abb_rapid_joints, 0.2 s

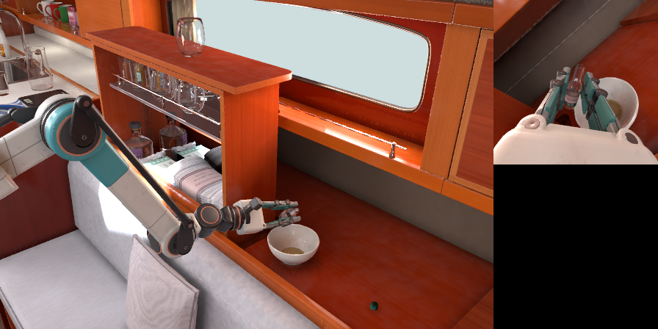R joints 46 72 150 -53 17 -77, 632 -712 150, 49 -85 -18, -64 -21 -74, 28. Torso joints 245. Camera -475 -679 867, 89 7 -46, 8 -100 0
MoveAbsJ [46.1,71.8,150.2,-52.8,17.4,-77.3], vmax, fine, tool0;
g_MoveTo 28.5;
Set_torso [245.0];

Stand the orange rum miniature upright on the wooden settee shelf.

MoveAbsJ [47.5,70.2,150.6,-51.7,18.0,-86.8], vmax, fine, tool0;
g_MoveTo 18.1;
